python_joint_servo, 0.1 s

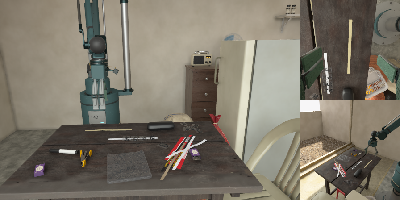R joints -15 3 140 0 90 105, 500 126 158, 0 0 -100, -100 0 0, 140. Torso joints 88. Camera 1593 364 474, -96 2 -27, 2 100 -2
arm.servo_j([-0.260, 0.058, 2.438, 0.002, 1.576, 1.827])
arm.gripper.move(0.140)
torso.move(0.088)

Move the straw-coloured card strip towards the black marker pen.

arm.servo_j([-0.260, 0.043, 2.416, 0.002, 1.576, 1.827])
arm.gripper.move(0.164)
